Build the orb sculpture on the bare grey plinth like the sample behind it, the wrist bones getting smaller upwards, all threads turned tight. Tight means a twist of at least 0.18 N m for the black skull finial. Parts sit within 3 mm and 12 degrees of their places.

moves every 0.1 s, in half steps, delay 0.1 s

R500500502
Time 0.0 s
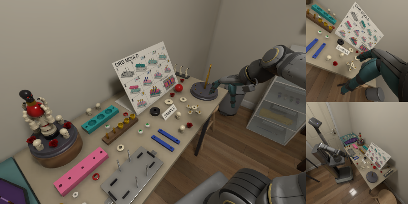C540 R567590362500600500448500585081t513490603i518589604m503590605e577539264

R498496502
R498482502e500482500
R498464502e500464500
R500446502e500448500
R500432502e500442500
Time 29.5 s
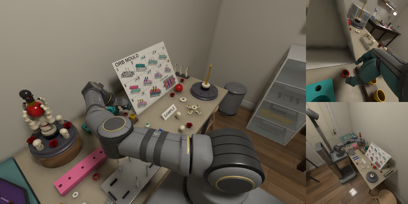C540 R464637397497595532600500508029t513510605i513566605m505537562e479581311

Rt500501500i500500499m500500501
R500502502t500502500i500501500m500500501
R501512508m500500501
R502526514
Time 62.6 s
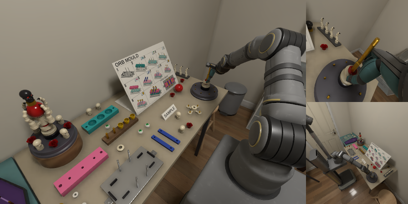C540 R587625454470595512535500594025t513513605i513566605m506536559e592540357

hold
R507492495
R524476488
R541464461500494500500
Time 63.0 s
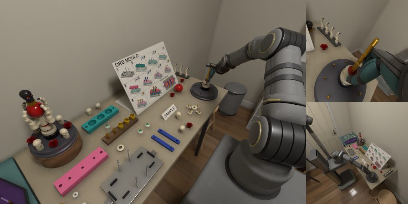C540 R587625454470595512535500594026t513513605i513566605m506536562e592540357

R551458423500484500500
R538462381500470500500m500500501
R509466351500458500500e603450377
R467472339500450498500e590458373
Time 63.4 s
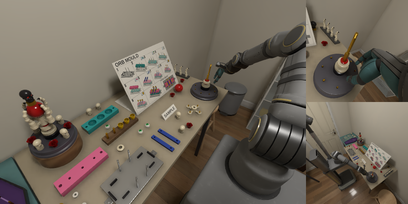C540 R594619442469595509527500596026t513513605i513566605m506536562e601534348

R423480342500444498500e565466385
R391486355500444498500
R368492366500444500500
R355496375498444500500
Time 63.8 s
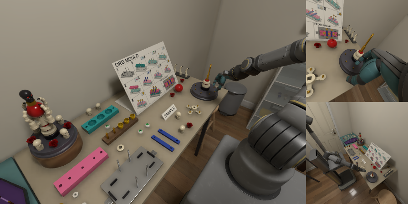C540 R583616417469595501499499600026t513513605i513566605m506536563e612528330

R350500377498444500500
R348500378498444500500
R350500377498446502500
R350500379498446502500
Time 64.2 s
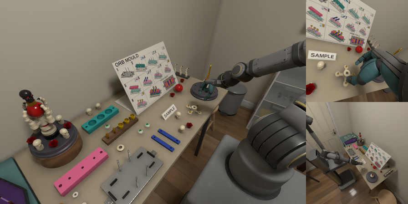C540 R561616398471595491471499596026t513513605i513566605m506536563e612524323

R348502382498446502500
R343508387500448500500
R342514391500448500500
R339520397500452500500
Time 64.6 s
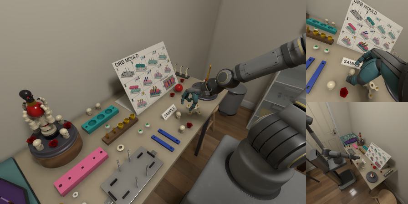C540 R537617379474595484445500584026t513513605i513566605m506536563e609522324

R335526404498454500500
R333534414498456500500
R328542423498460500500
R328548431500462500500
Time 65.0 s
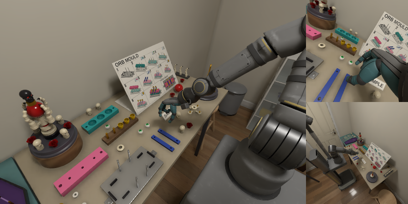C540 R512621365480595477426500567026t513513605i513566605m506536563e594521335

R325554438500464502500
R330558447500468502500
R341560454500470500500
R365554462502476500500
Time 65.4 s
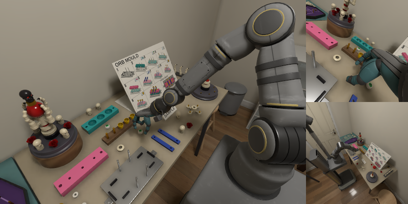C540 R486629355484595473415500552026t513513605i513566605m506536563e571525346

R394542470502482500500
R430528480502488502500
R462514490
hold
